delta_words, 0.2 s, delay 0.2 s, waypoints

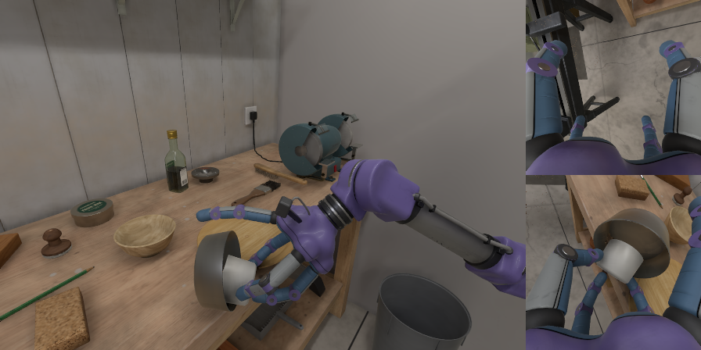R -22 353 363, -76 64 -14, 6 28 96, 68, tips 0 -38 179, 140 0 161, 0 50 181, -32 0 179. L 56 70 -250, -43 90 -7, 2 9 100, 195, tips 0 110 179, 110 0 179, 0 -110 179, -110 0 179. Camera 402, 0 38 92, 100 -1 0

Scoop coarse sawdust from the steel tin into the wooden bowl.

R right 13 down 3 near 2 tipleft 1 close 15t500514495i500500500m499480494r500500499 L right 0
